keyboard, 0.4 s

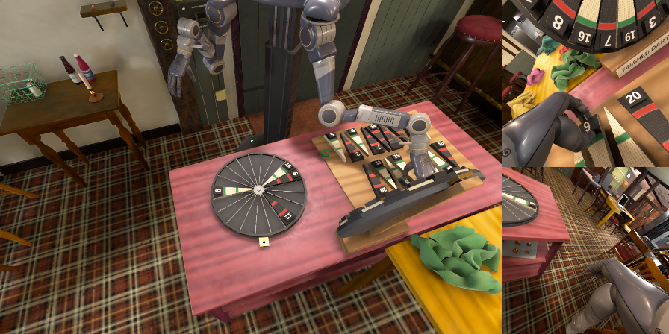R -311 703 942, 0 100 0, -50 0 -86, 96, tips 15 -12 123, 21 106 124, 4 106 125, -13 107 122, -28 104 102. L 591 846 514, -1 100 0, -31 0 95, 22, tips 15 -28 125, 24 -65 126, 7 -65 126, -10 -40 65, -22 -39 58. Base. Camera 887, -2 82 58, 100 3 0

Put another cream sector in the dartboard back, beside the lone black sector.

L> a1 r4 x16 thumb 1 -7 -3 index 0 5 -1 middle 0 5 -2 ring 0 0 -3 little 1 0 -2
